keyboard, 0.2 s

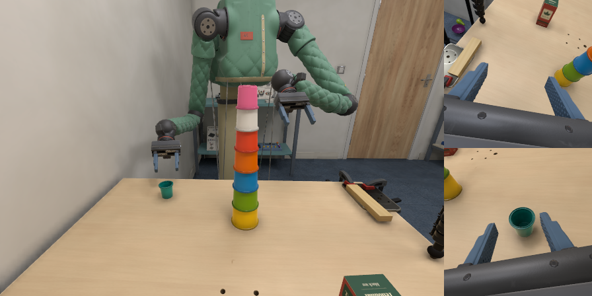R -214 332 684, 18 49 -86, -97 -5 -23, 64. L 267 164 691, 12 61 -79, -99 0 -16, 86. Camera 426, -1 35 94, 100 2 0

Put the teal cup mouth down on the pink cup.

R> a5 f7 w1 i1 e1 l2
